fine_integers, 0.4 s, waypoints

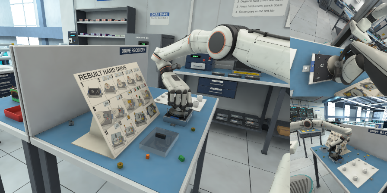R 616 -259 42, -4 1 -100, -97 24 4, 18, tips 24 39 155, 24 95 156, 9 62 104, -14 58 92, -31 56 82. Base. Camera 182 433 369, 66 -69 -31, -71 -70 4
61622,-25938,4157,19243,-24523,-587,1834,2397,3869,15490,2438,9473,15630,898,6192,10448,-1437,5755,9181,-3091,5606,8232,0,0,0

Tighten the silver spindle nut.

61516,-25979,4355,23905,-19924,-364,1798,2410,3878,15490,2454,9466,15621,911,6201,10483,-1444,5757,9305,-3057,5588,8400,-4,10,0
